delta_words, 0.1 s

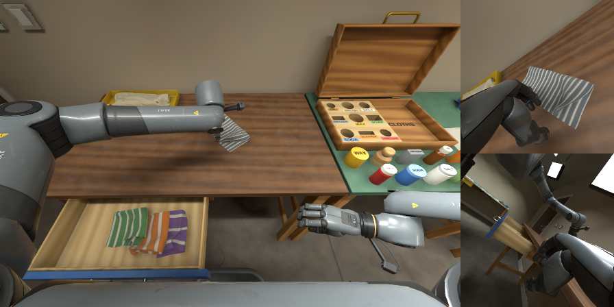R 238 567 160, -53 83 16, -80 -56 24, 34, tips 17 21 124, 26 72 124, 6 72 124, -15 72 121. L -53 488 483, 4 99 -17, 20 -17 -97, 45, tips 17 -16 123, 26 -78 125, 6 -78 125, -15 -77 121. Base. Head 0 52. Camera 1413, 0 79 62, 100 0 0

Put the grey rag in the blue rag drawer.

R right 0 open 1t500499499i500500500r500500500 L away 1 tipaway 0 open 1t500501500i500500500m500498500r500498500 B500500500 E501500
